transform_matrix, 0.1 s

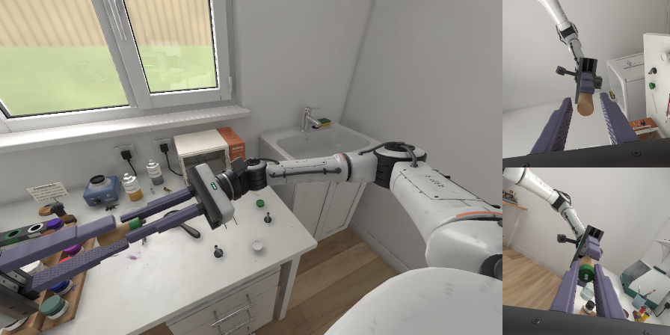R 429 -3 318, 0 100 -1, 94 0 35, 23. L 430 26 317, 1 -100 0, 8 0 -100, 46. Base. Head -35 34. Camera 143 -50 581, 68 -47 -56, -57 -82 0
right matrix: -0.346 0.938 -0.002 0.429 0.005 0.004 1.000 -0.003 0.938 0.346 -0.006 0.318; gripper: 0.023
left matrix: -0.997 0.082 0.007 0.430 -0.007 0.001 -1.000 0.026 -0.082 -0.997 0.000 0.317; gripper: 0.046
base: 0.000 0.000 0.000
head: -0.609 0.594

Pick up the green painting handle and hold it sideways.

right matrix: -0.347 0.938 -0.001 0.429 0.006 0.004 1.000 -0.003 0.938 0.347 -0.007 0.317; gripper: 0.000
left matrix: -0.997 0.082 0.006 0.430 -0.006 0.001 -1.000 0.026 -0.082 -0.997 0.000 0.317; gripper: 0.006
